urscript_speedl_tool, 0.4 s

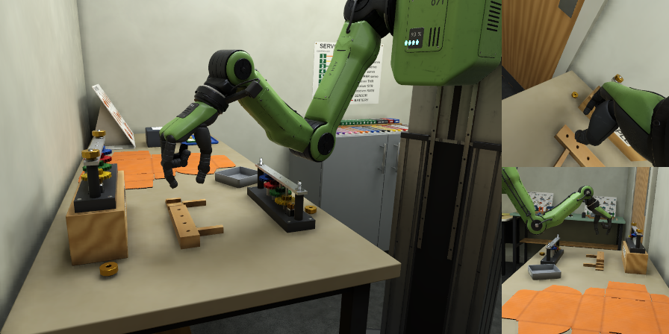R -115 183 637, 0 100 0, -84 0 -55, 22, tips 15 21 124, 15 73 125, 7 43 74, -10 40 66. Base. Camera 312, 0 24 97, 100 0 0

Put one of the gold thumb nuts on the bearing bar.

speedl(in_tool([0.044, 0.005, 0.008, 0.00, 0.00, -0.15]), a=5)
rq_move(198)
set_thumb([0.000, 0.000, 0.000])
set_index([0.000, 0.000, 0.000])
set_middle([0.000, 0.000, 0.000])
set_ring([0.000, 0.000, 0.000])
set_base([0.000, 0.000, 0.002])
